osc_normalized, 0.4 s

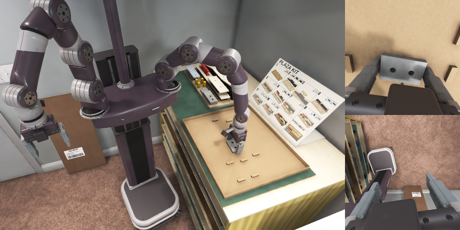R 249 -370 351, 0 0 -100, 0 -100 0, 94. L 367 423 28, 0 0 -100, 97 -24 0, 91. Base. Camera 876 -211 919, -67 34 -66, 47 88 -2

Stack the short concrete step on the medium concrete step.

[0.000, 0.000, 0.000, 0.000, 0.000, 0.000, -1.00, -0.005, -0.003, -0.004, 0.000, 0.000, 0.000, -0.09, 0.000, 0.000, 0.000]
